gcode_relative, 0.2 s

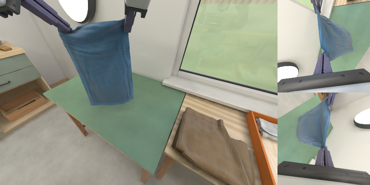R 561 39 473, 68 24 -69, 71 2 70, 3. L 553 251 475, 70 -21 -69, -71 -3 -71, 3. Base. Head 0 41. Camera 154 0 529, 75 0 -66, 0 -100 0

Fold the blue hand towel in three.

T1 G91 G1 X17.1 Y-18.0 Z-9.6 A0.0 B0.0 C0.0 S0.0
T2 G91 G1 X18.9 Y-17.7 Z-9.3 A-0.8 B-0.3 C-1.1 S0.0
